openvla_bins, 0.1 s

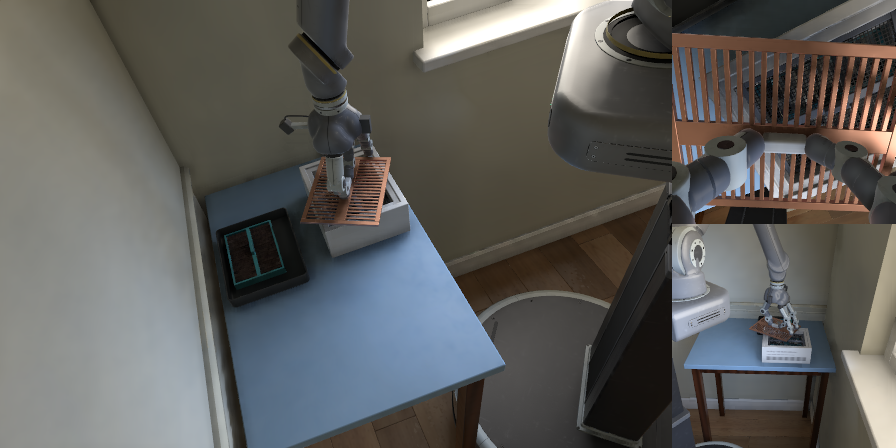R 19 -88 970, 16 67 73, 19 -74 64, 29, tips 0 -27 175, 30 95 176, 0 26 177, -30 98 175. Base. Camera 806, -17 -66 -73

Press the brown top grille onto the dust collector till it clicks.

126 123 137 124 115 113 24 128 128 128 128 128 128 128 128 128 128 128 128 128 128 128
